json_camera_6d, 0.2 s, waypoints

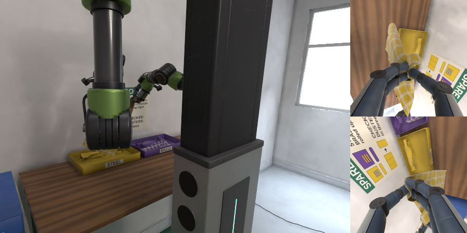R -202 -86 1030, -61 66 43, 35 72 -60, 0, tips 0 -4 145, 12 2 146, -12 4 148. L -320 -65 908, -23 78 58, -61 -58 54, 0, tips 0 10 144, 12 -7 147, -12 -7 146. Base. Camera 1344, 4 -98 -21
{"right": {"position": [-0.202, -0.086, 1.030], "rotation": [0.708, 0.218, 0.672, 0.350, 0.719, -0.601], "gripper": 0.000, "thumb": [0.000, -0.004, 0.145], "index": [0.012, 0.002, 0.146], "middle": [-0.012, 0.004, 0.148]}, "left": {"position": [-0.320, -0.065, 0.908], "rotation": [-0.760, 0.226, -0.610, -0.607, -0.583, 0.540], "gripper": 0.000, "thumb": [0.000, 0.010, 0.144], "index": [0.012, -0.007, 0.147], "middle": [-0.012, -0.007, 0.146]}, "base": [0.000, 0.000, 0.000]}

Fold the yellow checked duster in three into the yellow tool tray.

{"right": {"position": [-0.198, -0.100, 1.028], "rotation": [0.750, 0.104, 0.653, 0.413, 0.697, -0.586], "gripper": 0.000, "thumb": [0.000, 0.021, 0.130], "index": [0.012, -0.016, 0.136], "middle": [-0.012, -0.019, 0.134]}, "left": {"position": [-0.321, -0.057, 0.909], "rotation": [-0.759, 0.233, -0.609, -0.612, -0.577, 0.542], "gripper": 0.000, "thumb": [0.000, -0.013, 0.131], "index": [0.012, 0.014, 0.136], "middle": [-0.012, 0.012, 0.136]}, "base": [0.000, 0.000, 0.000]}
